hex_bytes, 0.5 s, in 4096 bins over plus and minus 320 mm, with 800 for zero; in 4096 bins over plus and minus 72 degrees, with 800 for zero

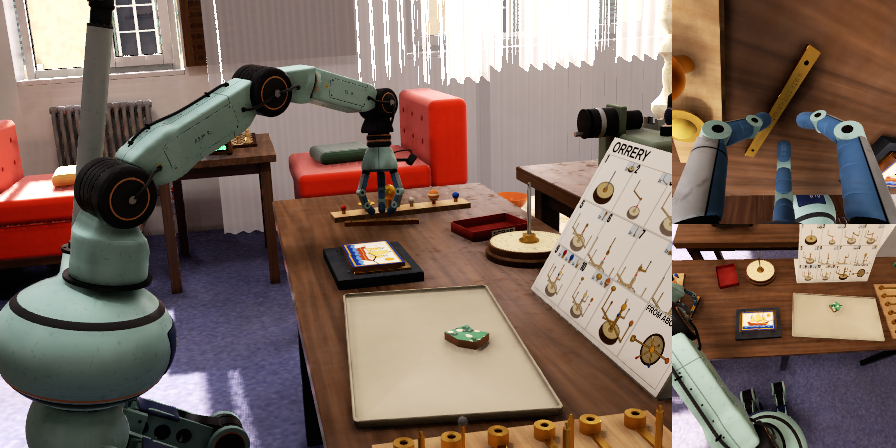R 83 439 1804, -2 99 -16, -9 -16 -98, 35, tips 0 -25 146, 22 13 146, -22 12 146. Base. Camera 1243, -2 25 97, 100 6 0

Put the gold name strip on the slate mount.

7FE7D58808017FE80EC0F800800800800800800800800800800800800
